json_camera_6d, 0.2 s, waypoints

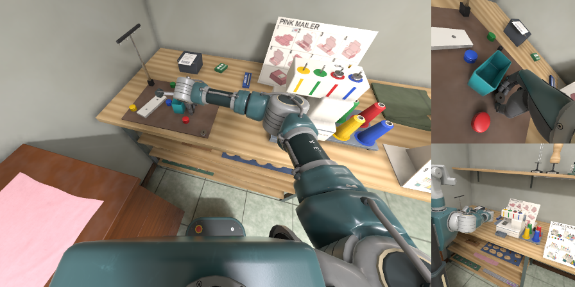R -118 -169 709, 0 51 86, 1 -86 51, 26, tips 15 24 125, 24 66 125, 7 64 126, -10 40 66, -21 39 59. Base. Head 0 59. Camera 543, 0 -52 -86
{"arm": {"position": [-0.118, -0.169, 0.709], "rotation": [-1.000, -0.009, 0.000, 0.008, -0.858, 0.513], "gripper": 0.026, "thumb": [0.015, 0.024, 0.125], "index": [0.024, 0.066, 0.125], "middle": [0.007, 0.064, 0.126], "ring": [-0.010, 0.040, 0.066], "little": [-0.021, 0.039, 0.059]}, "base": [0.000, 0.000, 0.000], "head": [-0.001, 1.027]}

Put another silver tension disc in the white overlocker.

{"arm": {"position": [-0.117, -0.168, 0.711], "rotation": [-1.000, -0.009, 0.003, 0.009, -0.859, 0.512], "gripper": 0.007, "thumb": [0.015, 0.031, 0.125], "index": [0.024, 0.061, 0.125], "middle": [0.007, 0.058, 0.126], "ring": [-0.010, 0.041, 0.065], "little": [-0.021, 0.039, 0.059]}, "base": [0.000, 0.000, -0.001], "head": [-0.001, 1.027]}
